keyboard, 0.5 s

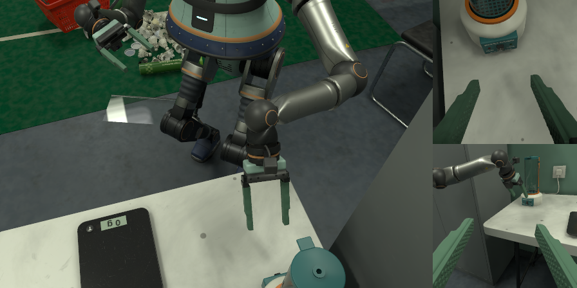R -207 619 763, 71 7 -70, -70 18 -69, 80. L 110 719 346, 9 79 -60, -99 0 -16, 66. Camera 824, 0 79 61, 100 0 0

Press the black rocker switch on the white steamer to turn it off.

L> a1 r6 w3 z14
